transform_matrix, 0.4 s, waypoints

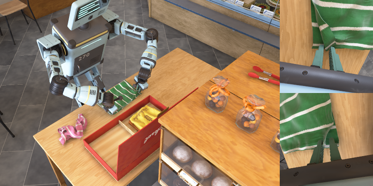R 485 -124 28, -29 25 -92, 96 3 -29, 16. L 460 158 26, -29 -1 -96, -95 10 29, 15. Base. Camera 1582 -834 1433, -54 48 -69, 68 73 -2
right matrix: 0.045 0.957 -0.286 0.485 0.968 0.030 0.250 -0.124 0.248 -0.288 -0.925 0.028; gripper: 0.016
left matrix: -0.088 -0.952 -0.294 0.460 -0.995 0.095 -0.009 0.158 0.037 0.292 -0.956 0.026; gripper: 0.015
base: 0.000 0.000 0.000

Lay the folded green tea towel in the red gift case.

right matrix: 0.029 0.991 -0.127 0.497 0.969 0.003 0.245 -0.125 0.244 -0.130 -0.961 0.039
left matrix: -0.094 -0.987 -0.130 0.477 -0.995 0.096 -0.010 0.157 0.023 0.128 -0.992 0.034
